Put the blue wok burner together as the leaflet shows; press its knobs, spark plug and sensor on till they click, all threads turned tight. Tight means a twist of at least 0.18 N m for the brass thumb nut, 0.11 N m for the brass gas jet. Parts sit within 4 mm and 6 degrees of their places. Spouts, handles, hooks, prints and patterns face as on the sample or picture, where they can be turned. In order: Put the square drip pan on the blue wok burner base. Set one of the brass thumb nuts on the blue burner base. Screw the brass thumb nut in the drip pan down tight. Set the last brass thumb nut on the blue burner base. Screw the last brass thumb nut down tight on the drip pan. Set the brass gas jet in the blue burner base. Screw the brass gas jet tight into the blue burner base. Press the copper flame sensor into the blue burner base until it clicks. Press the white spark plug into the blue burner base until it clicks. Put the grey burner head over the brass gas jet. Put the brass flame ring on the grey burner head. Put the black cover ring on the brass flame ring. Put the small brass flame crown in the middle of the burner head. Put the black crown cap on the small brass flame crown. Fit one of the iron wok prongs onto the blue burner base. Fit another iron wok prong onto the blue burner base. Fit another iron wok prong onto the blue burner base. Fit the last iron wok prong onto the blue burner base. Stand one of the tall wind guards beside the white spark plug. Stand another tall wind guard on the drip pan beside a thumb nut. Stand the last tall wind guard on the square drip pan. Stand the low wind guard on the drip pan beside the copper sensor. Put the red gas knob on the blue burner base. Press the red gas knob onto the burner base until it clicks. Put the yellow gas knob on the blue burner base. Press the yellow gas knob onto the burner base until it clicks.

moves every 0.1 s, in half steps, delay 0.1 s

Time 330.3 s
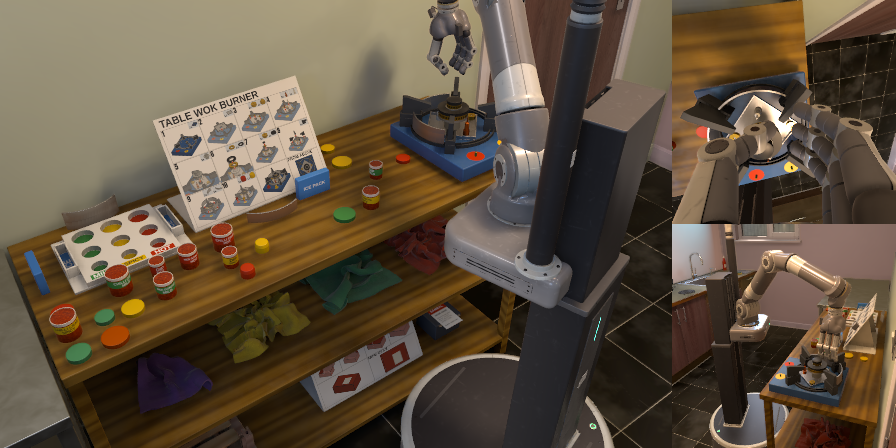C537 R583698702513599508591485538020t500477676i530520678m500520678r470520678e588611600

B475500499
B488500500
B499500504
B502500512
B501500521
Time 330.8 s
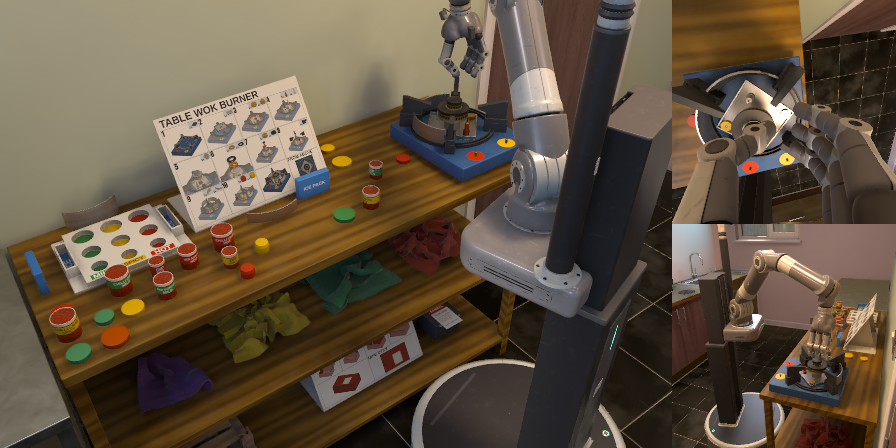C537 R588697696512599508591486538020t500477676i530520678m500520678r470520678e595611594

B500500528
R498500499 B500500535
R496502501500498500500 B500500542
B500500549
B500500555
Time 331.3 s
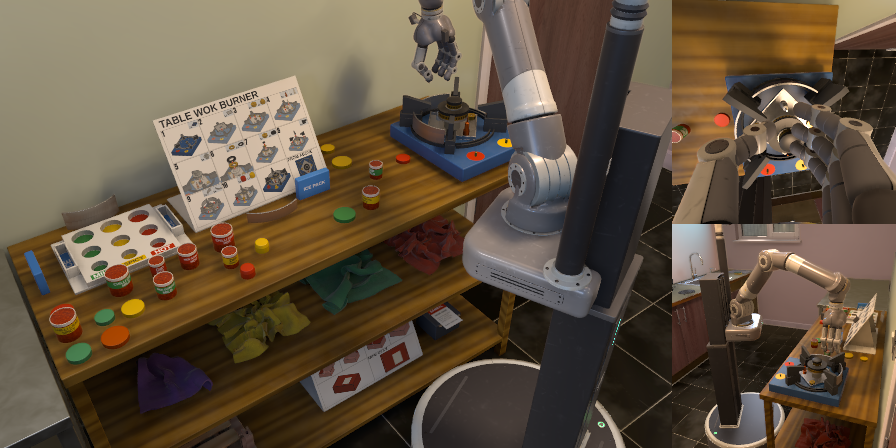C537 R565697691511599510585486550020t500477676i530520678m500520678r470520678e587611591

B500500561
B500500566
R499498498 B500500570
B500500574
B500500577
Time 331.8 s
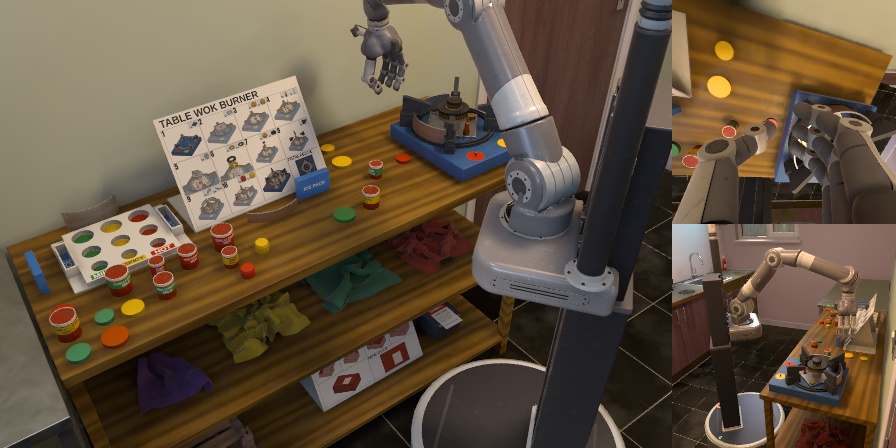C537 R525697672508599512570486570020t500477676i530520678m500520678r470520678e571611582

B500500579
R500500500 B500500581
B500500582
B500500582
B500500581
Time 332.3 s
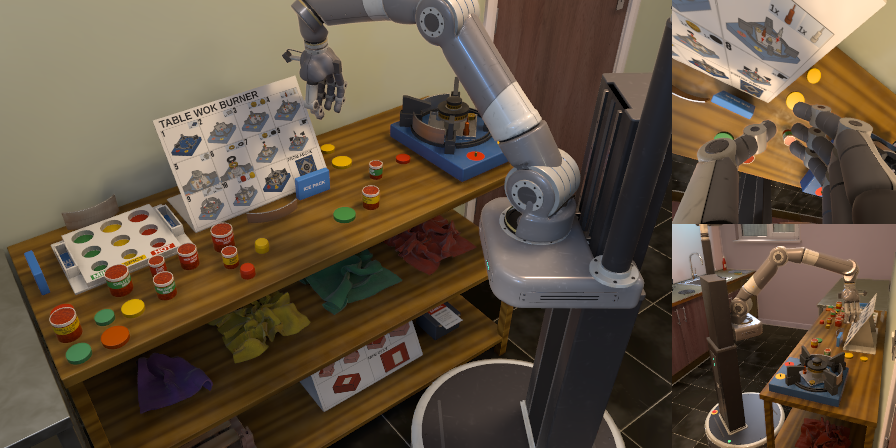C537 R484697637504599514545486588020t500477676i530520678m500520678r470520678e555611565

B500500580
B500500578
B500500575
B500500571
B500500567
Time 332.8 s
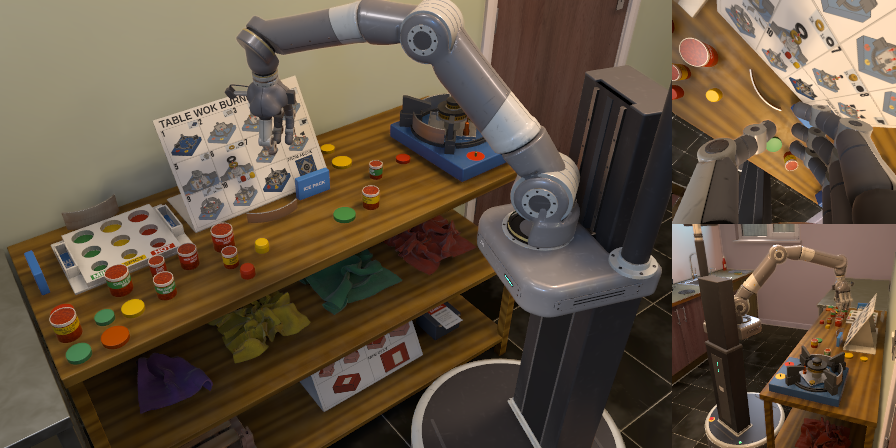C537 R456697592500599515518486597020t500477676i530520678m500520678r470520678e545611544

B500500562
B500500556
R501500502 B500500550
B500500544
B500500537
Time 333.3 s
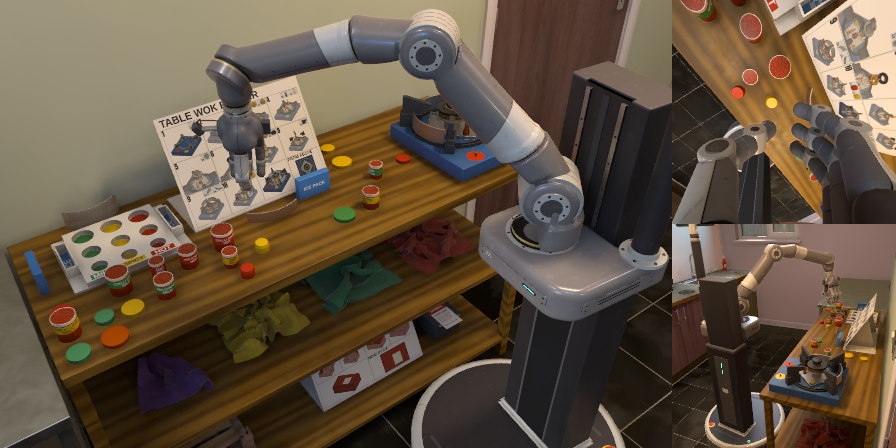C537 R445697556497599514496486599020t500477676i530520678m500520678r470520678e542611527

B500500530
B500500522
R499500502 B500500514
R501500504
B503500501
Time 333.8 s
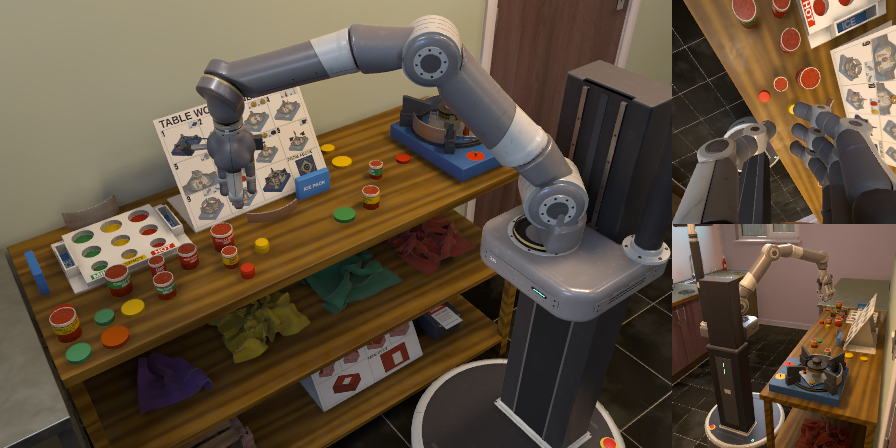C537 R442697540495599514487485598020t500477676i530520678m500520678r470520678e542611519

B508500500
B515500500
B522500500
B528500500
B534500500
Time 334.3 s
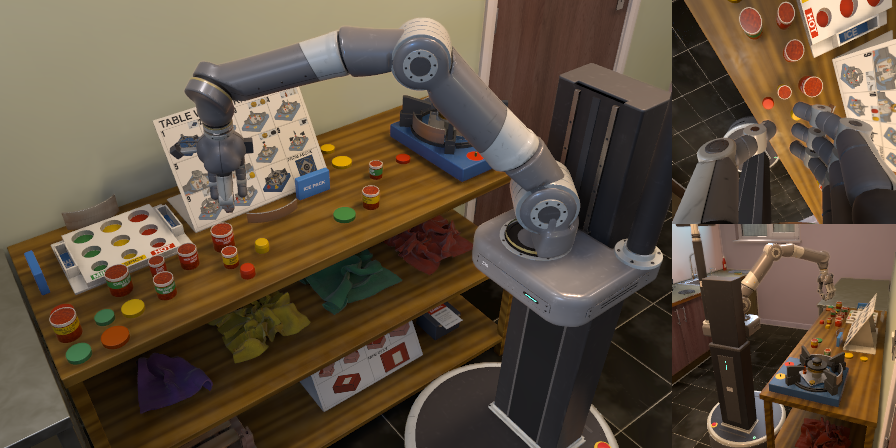C537 R436697536495599514487486598020t500477676i530520678m500520678r470520678e537611516

B540500500
B546500500
B551500500
B555500500
B559500500
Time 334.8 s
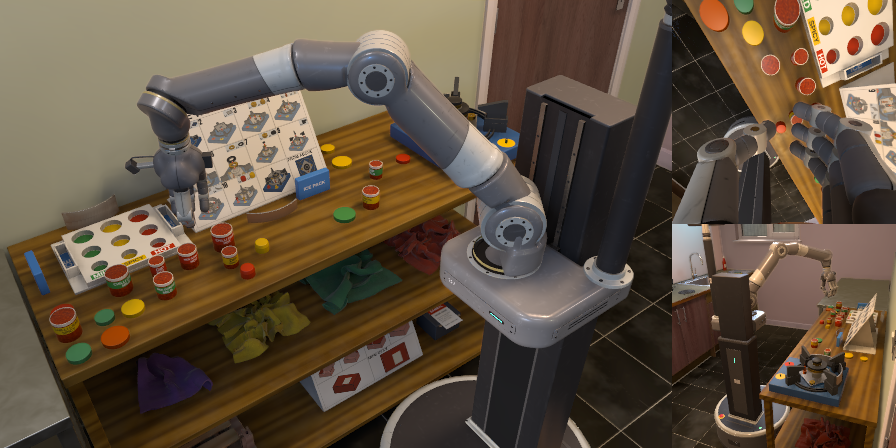C537 R416697522495599514487486598020t500477676i530520678m500520678r470520678e518611503

B563500501
B566500501
B569500501
B570500500
B571500500
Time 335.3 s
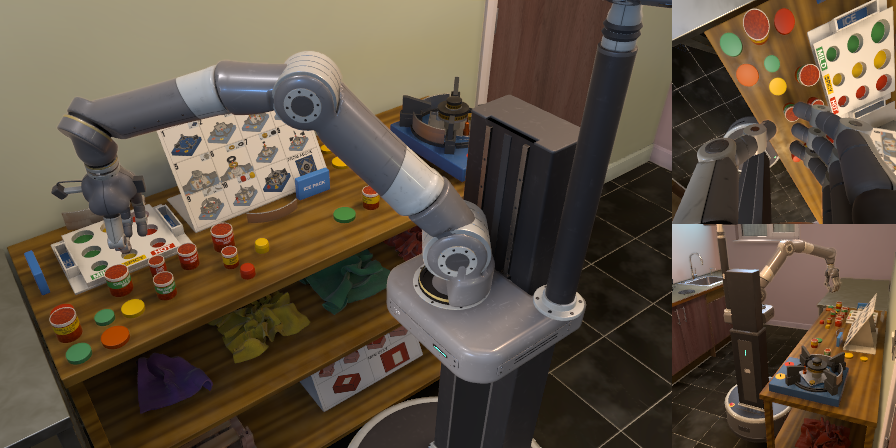C537 R386697502495599514487486598020t500477676i530520678m500520678r470520678e489611483

B572500500
B572500501
B571500501
B570500500
B568500500
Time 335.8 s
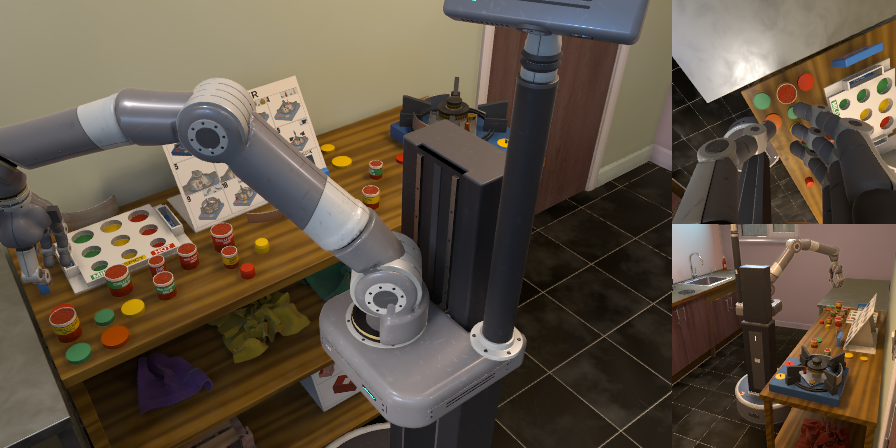C537 R353697479495599514487486598020t500477676i530520678m500520678r470520678e457611461

B565500500
B561500501
B557500501
B553500500
B549500500
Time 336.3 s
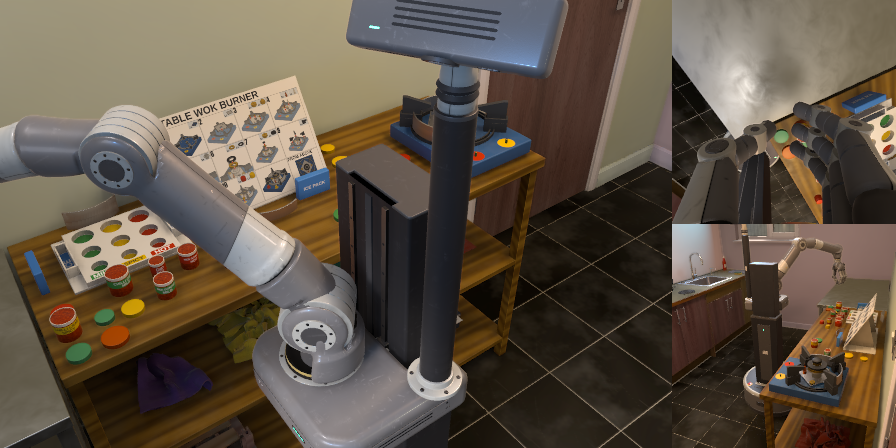C537 R325697460495599514487486598020t500477676i530520678m500520678r470520678e428611441

B543500500
B537500500
B532500500
B526500500
B519500500
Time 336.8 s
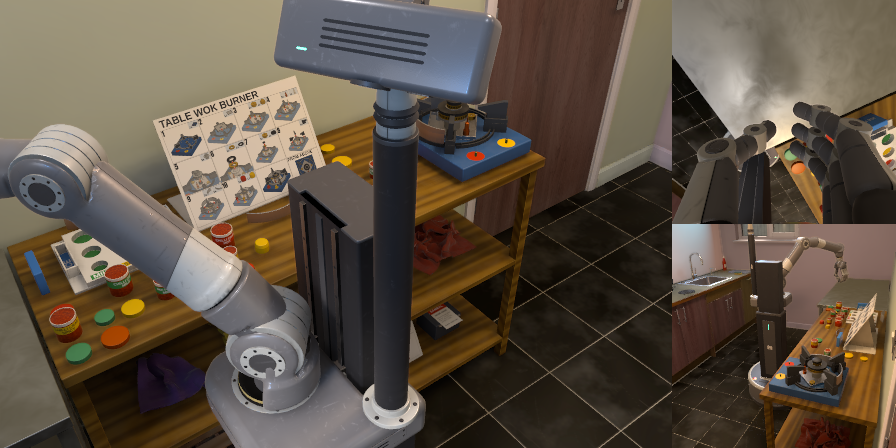C537 R308697448495599514487486598020t500477676i530520678m500520678r470520678e409611428

B512500500
hold
B501500495
B500500483
B500500467
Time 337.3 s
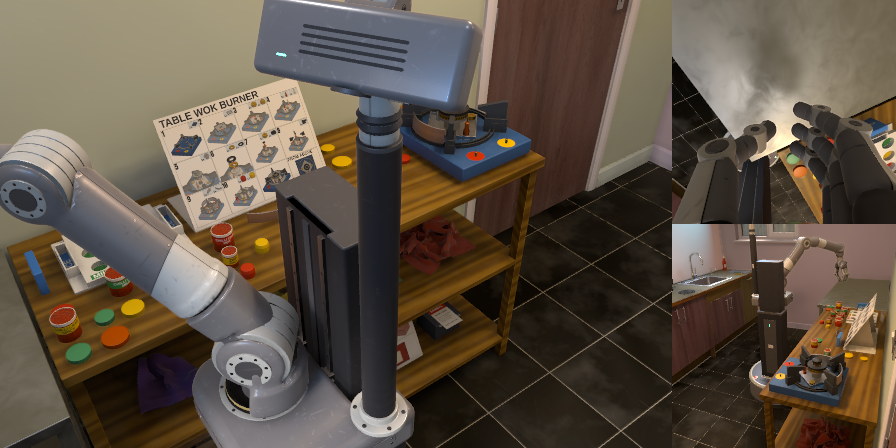C537 R304697447495599514488486598020t500477676i530520678m500520678r470520678e404611425

R499500504500502500500 B499500453
B500500443
R501500502 B500500436
B500500430
R501500502 B500500428
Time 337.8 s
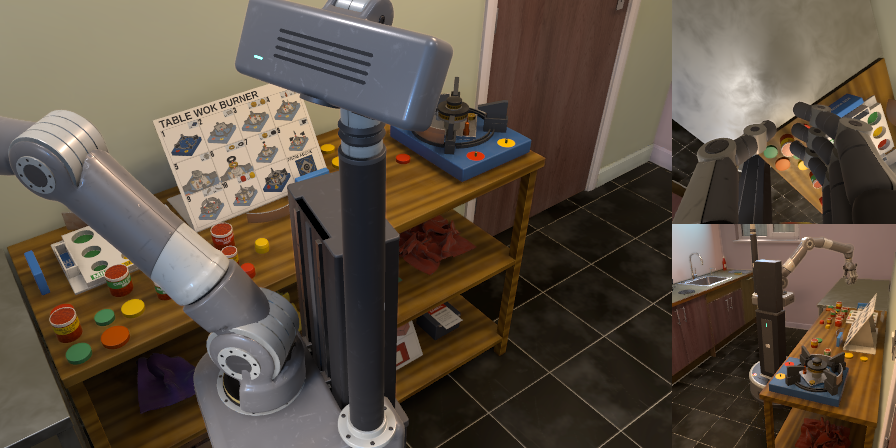C537 R312697482498599515508485599020t500477676i530520678m500520678r470520678e405611439

B500500429
B500500434
B500500442
R499500498 B500500452
B500500464
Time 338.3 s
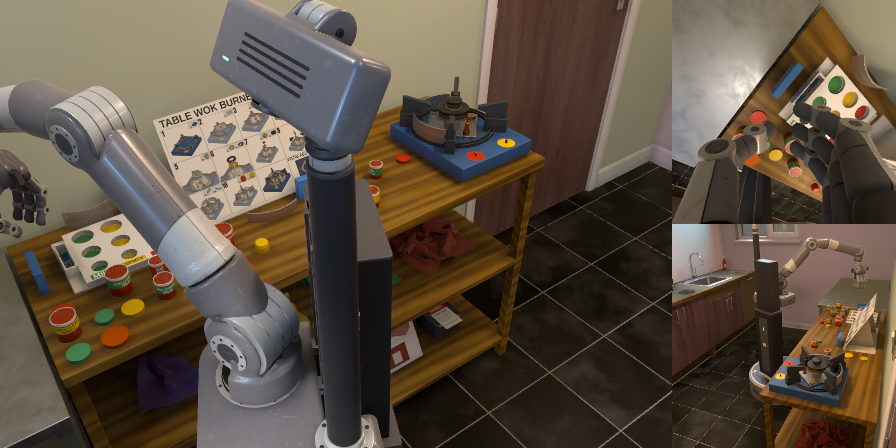C537 R329697520502599515531486594020t500477676i530520678m500520678r470520678e410611458

B500500477
R499498496
R497498495
hold
hold
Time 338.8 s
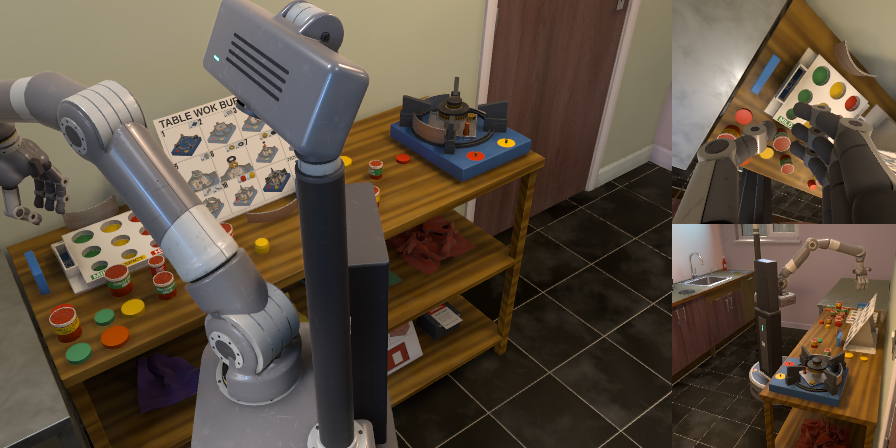C537 R336697530503599514538486591020t500477676i530520678m500520678r470520678e412611463

hold
hold
R499500502
R500506515500492500500
R501514530500484500500
R501526551502474501500
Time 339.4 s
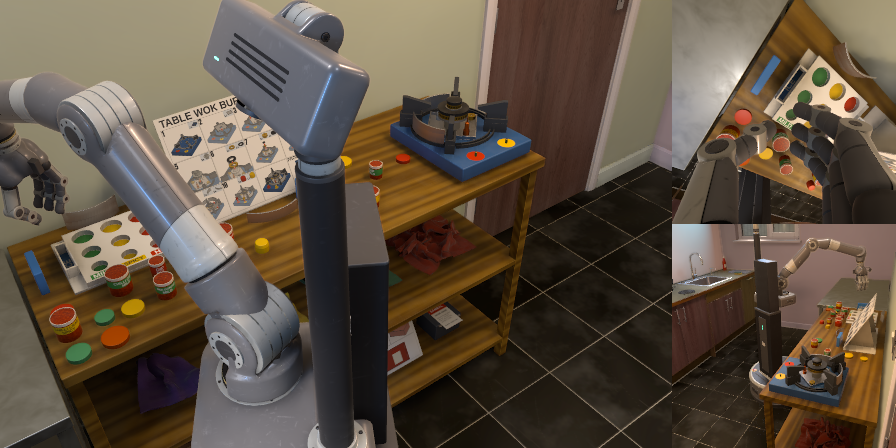C537 R336698531502599515535485592020t500477676i530520678m500520678r470520678e412611463

R498532566502466501500
R497536577504462501500
R498538581503460503500
R501536580504460501500
R501536580506460502500
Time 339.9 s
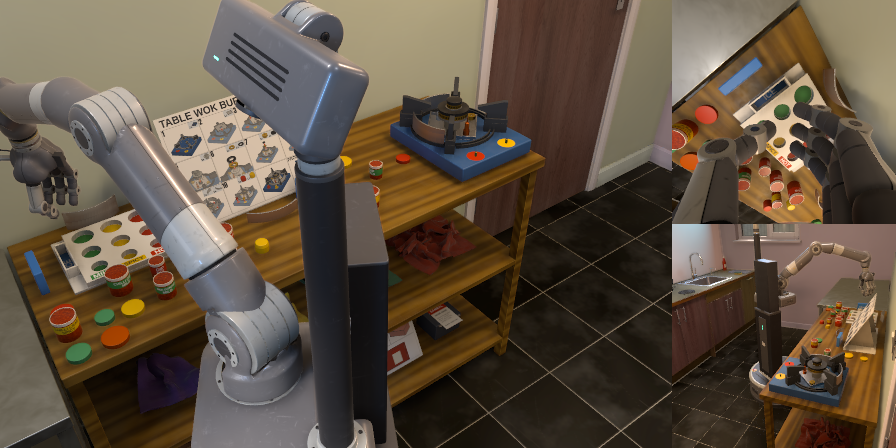C537 R336706549497599516505484599020t500477676i530520678m500520678r470520678e411619474

R499538579508460502500
R498538581508460502500
R498538581506460500500
R499538579508460500500
R500540575508462500500
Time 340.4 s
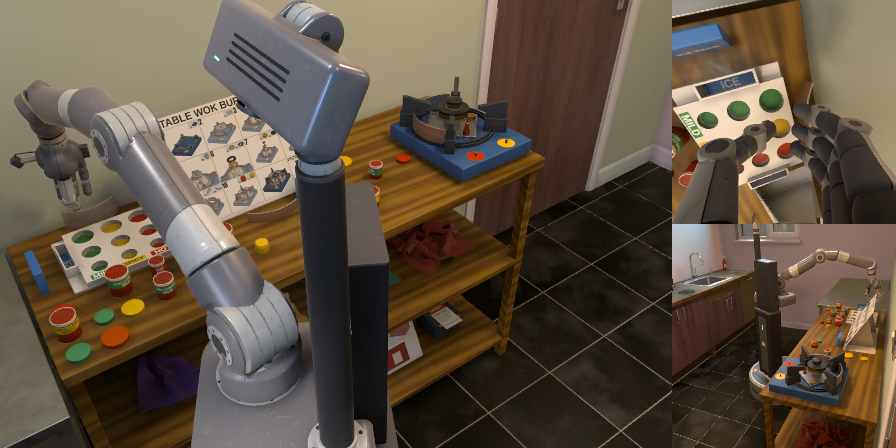C537 R336716569491598519471479594020t500477676i530520678m500520678r470520678e410633489

R498538566508468500500
R499538546506478502500
R499532525504488501500
R500514508
R499504502
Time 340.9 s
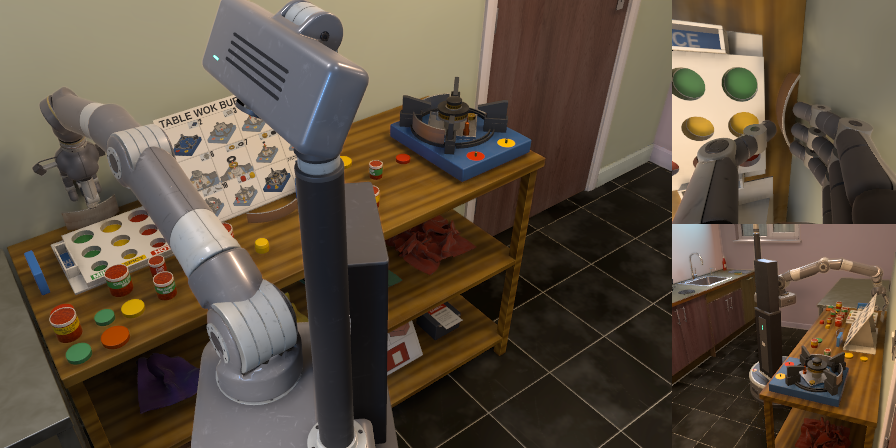C537 R336727586486597521445475580020t500477676i530520678m500520678r470520678e410648498

hold
hold
hold
R498510501503498503500
R494520505507498504500
R497530503505500504500
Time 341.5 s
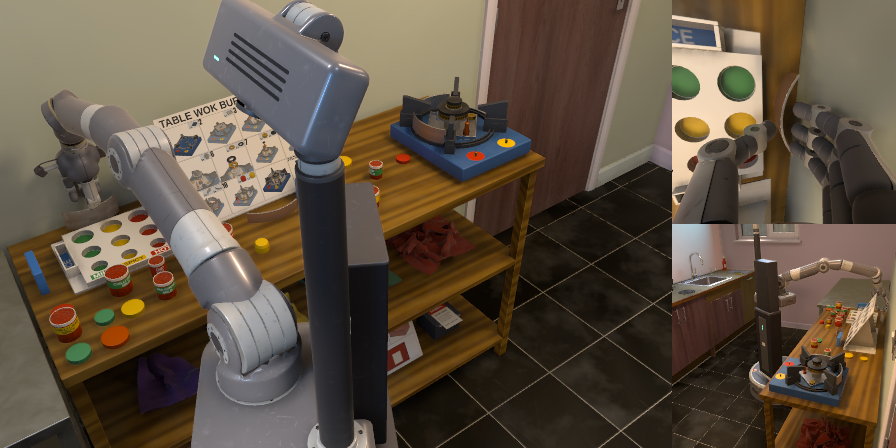C537 R335729587485596522445473579020t500477676i530520678m500520678r470520678e411647498

R498536501503500503500
R500532500
R500522500
R500510500
hold
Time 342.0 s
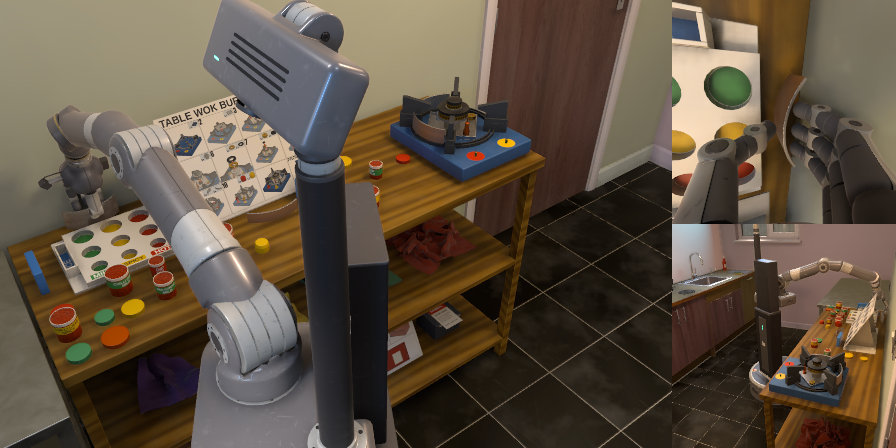C537 R335736588483595525445470578020t500477676i530520678m500520678r470520678e411648499

hold
hold
Rt500505500i500494500m500495500r500495500
hold
Rt500505500i500494500
Rt500505500i500494500m500495500r500495500
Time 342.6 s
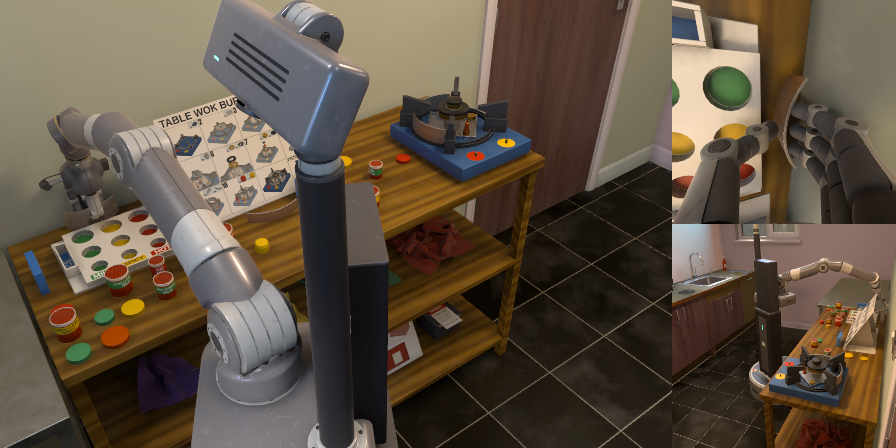C537 R335737588483595525445470578013t500481676i530516678m500517678r470517678e411648499

Rt500505500i500494500m500495500r500495500
Rt500505500i500494499r500495500
Rt500500499i500499499m500495500r500500499
Rt500500499m500495500r500500499
Rm500495500
